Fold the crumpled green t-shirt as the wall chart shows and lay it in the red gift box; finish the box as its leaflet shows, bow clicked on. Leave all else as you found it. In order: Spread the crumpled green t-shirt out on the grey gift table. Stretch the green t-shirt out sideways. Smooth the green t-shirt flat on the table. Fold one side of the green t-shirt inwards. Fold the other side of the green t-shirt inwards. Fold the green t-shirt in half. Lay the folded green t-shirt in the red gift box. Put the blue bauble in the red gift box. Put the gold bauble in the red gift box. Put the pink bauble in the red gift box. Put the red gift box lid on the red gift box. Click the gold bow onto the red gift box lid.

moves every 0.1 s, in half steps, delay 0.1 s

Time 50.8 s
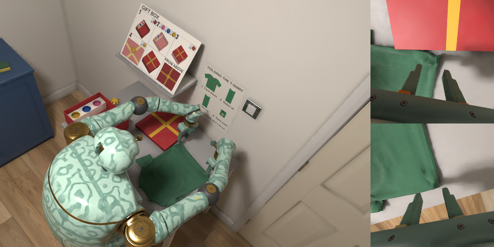C551 R591816422488599491583515553040e574753359 L551816473488599492584515552041e485748472

R475476471502526495503 L460476481501528493500
R474476472502528495500 L458478482500530494500
R474476472502528495500 L458478482500530496503
R475480471502526495500 L460480481502530495500
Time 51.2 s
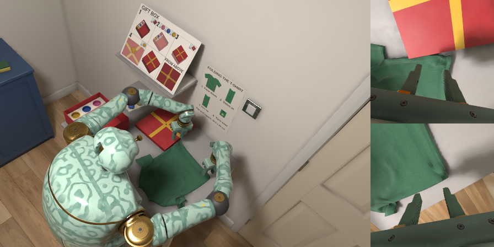C551 R586811416492600495593509535043e579747348 L542811469491600495594510533041e474743480

R475482469502526495500 L459482480501530493500
R475484469502526495500 L461484479500530494500
R475486471502528495500 L462486481500530496500
R475488471500528494500 L461490479502530495500
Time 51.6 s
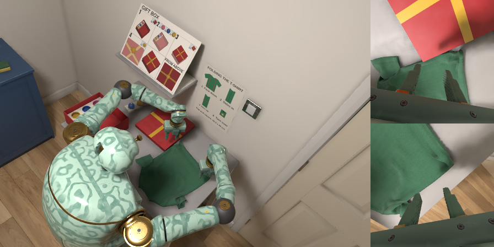C551 R580808409496600499599504516043e582742339 L534808465496600498599504510044e465740484

R475490469500526494500 L461492479502530495500
R473494470500526496500 L459496480500530496500
R475498469501526497500 L461498477501530497500
R473498470502526499500 L461500477500530500500
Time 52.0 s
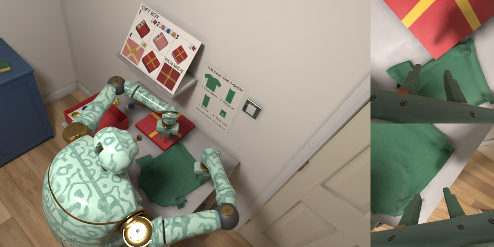C551 R574806403500600500600500495043e582737333 L525806460500600500599500486044e458738487

R472498468500526500500 L461500477500530500500
R470498469500526500500 L461498477500530500500
R468500470498524501500 L461498477498530501500
R470500469499526503500 L460500475498530501500
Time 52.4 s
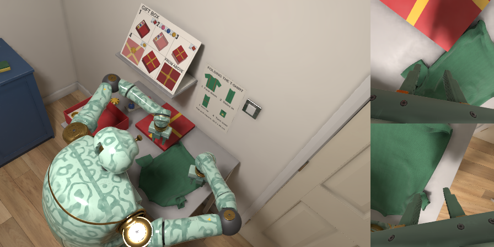C551 R568806396501600500597499475043e583734328 L517806455501600500593500463044e452737489

R470500469501526502500 L460500475500530500500
R470500469500526500500 L460500475501530502500
R468500470500526500500 L460502475501530502500
R468502470498526501500 L460502475500530500500
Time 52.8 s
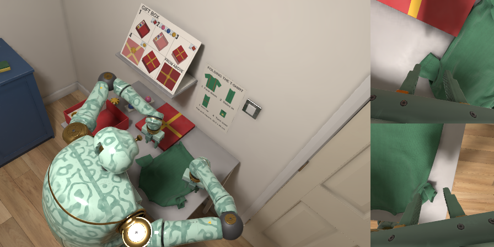C551 R561807390501600501590500456043e582732324 L508806450500600500582500443044e448737490

R468500470500524500500 L459500473500530500500
R468500468500524500500 L459500473500530500500
R468502468500526500500 L461502473498530501500
R469502471500524500500 L464504474499528503500
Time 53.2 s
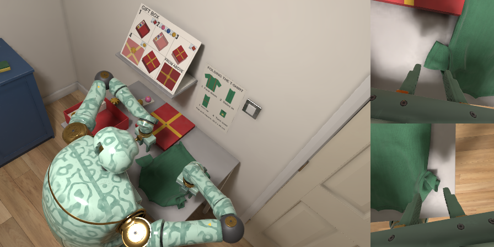C551 R554807383501600500579500439043e582729321 L499807444501600500566500425044e444736490

R472502474498522501500 L465504477501526502500
R477502479498518501500 L473502481500520500500
R483502485500512500500 L482500488500512500500
R493500492 L491500493500506500500
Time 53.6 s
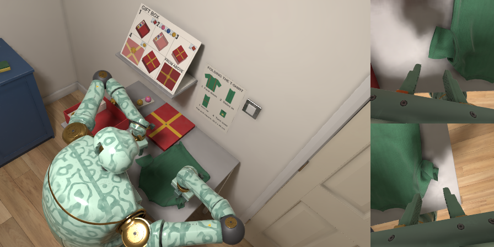C551 R548808378501600500569499428043e582728320 L492808440500600500552500415044e443736490

hold
hold
hold
R503504497500502500500 L501504502
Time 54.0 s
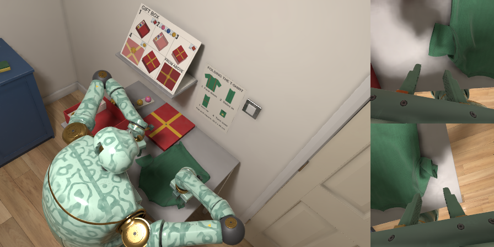C551 R548808377501600500568499427043e581727320 L492808439500600500551500414044e443736490

R509510494 L503510503
R516518491501504502500 L503518503
R519524488501506502500 L506526504500498500500
R518530486500508500500 L508530503500498500500
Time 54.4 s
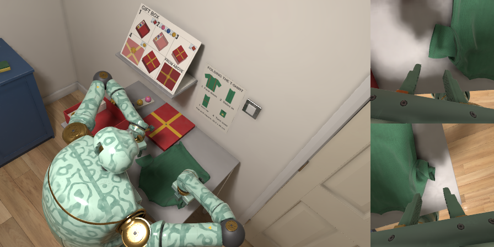C551 R551812375500600500565500424043e582731316 L493812440500600500551500414044e444738491

R517532489500508500497 L506530504500498500500
R516532491500508500500 L504532505500498500500
R512534493500508500500 L503534503500498500500
R507536495500506500500 L503534501
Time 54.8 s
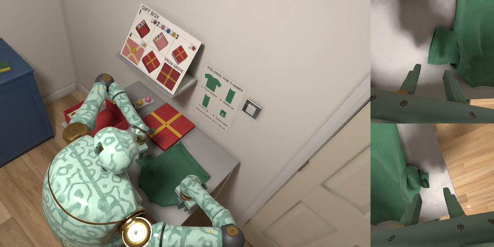C551 R554819373500600500560500420043e583736314 L494819441500600500552500415044e446742491

R502538499500504500500 L503536501
R500540500 L503536501
R500538500 L503534501
R496528506 L502528499
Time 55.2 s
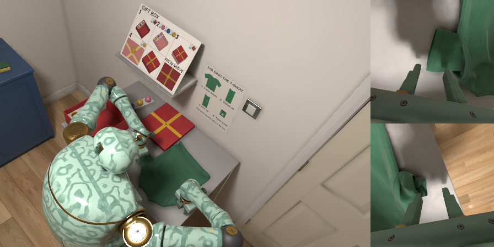C551 R555828373499600500559500419040e584742316 L495828441500600500552500415044e448747491

R490516513 L499520498
R487506516 L498512501
R486502514 L498506501
R492500507
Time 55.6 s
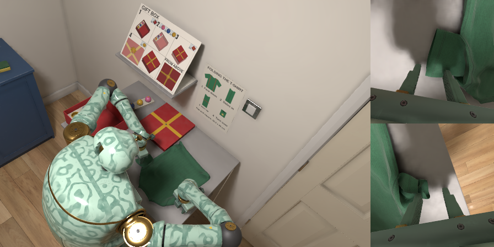C551 R553830376500600500559500419040e584743321 L495831441500600500552500415044e448749491

L499500498
hold
hold
R496502501 L500504500500498500500
R495506504 L502508499
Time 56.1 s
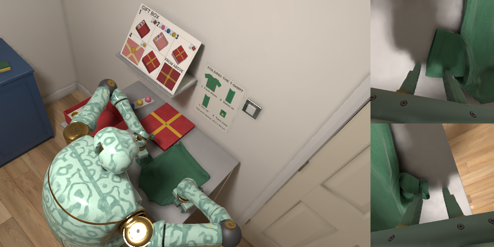C551 R552831377500600500559500419040e584744322 L495831441500600500553500415044e448750491

R498510505 L502510499
R498508505 L502508499
hold
R498502501
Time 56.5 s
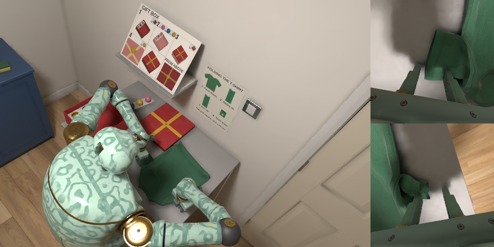C551 R552832378500600500559500419040e584745323 L495833441500600500553500415044e449751490

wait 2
R499500498
L500500500
R499502498 L500502500500498500500
R500504500 L500504500
L499504498
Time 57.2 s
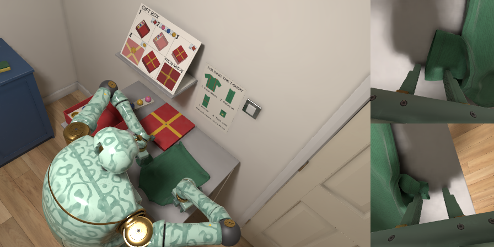C551 R552833378500600500559500419040e584745323 L495834441500600500554500416044e449751490

L497506499
hold
R499504498500500500493 L498504501500500500494
hold
